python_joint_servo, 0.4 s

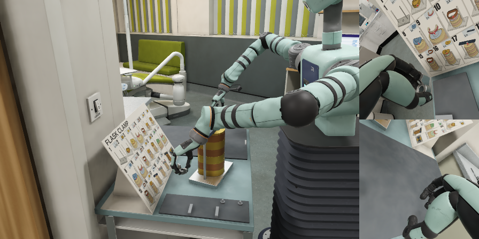R joints 80 93 -108 109 118 -18 -26, 440 -359 880, 0 0 -100, 77 64 0, 21, tips 13 16 91, 14 63 91, 6 36 63. L joints 72 66 -79 96 67 -73 104, 583 302 901, 1 0 -100, -93 -37 -1, 14, tips 13 -26 104, 18 -53 105, 3 -52 105. Torso joints 260. Base. Camera 500 1138 1396, 10 -93 -35, -100 -9 -4
right.servo_j([1.401, 1.631, -1.880, 1.907, 2.068, -0.310, -0.450])
right.gripper.move(0.021)
right.move_thumb(0.013, 0.016, 0.091)
right.move_index(0.014, 0.063, 0.091)
right.move_middle(0.006, 0.036, 0.063)
left.servo_j([1.265, 1.146, -1.379, 1.669, 1.165, -1.283, 1.815])
left.gripper.move(0.014)
left.move_thumb(0.013, -0.026, 0.104)
left.move_index(0.018, -0.053, 0.105)
left.move_middle(0.003, -0.052, 0.105)
torso.move(0.260)
base.move(0.000, 0.000, 0.000)

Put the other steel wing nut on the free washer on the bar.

right.servo_j([1.401, 1.631, -1.881, 1.906, 2.067, -0.310, -0.450])
right.gripper.move(0.022)
right.move_thumb(0.013, 0.015, 0.090)
left.servo_j([1.274, 1.231, -1.347, 1.741, 1.213, -1.087, 1.429])
left.gripper.move(0.000)
left.move_thumb(0.013, -0.039, 0.100)
left.move_index(0.017, -0.048, 0.103)
left.move_middle(0.003, -0.045, 0.102)
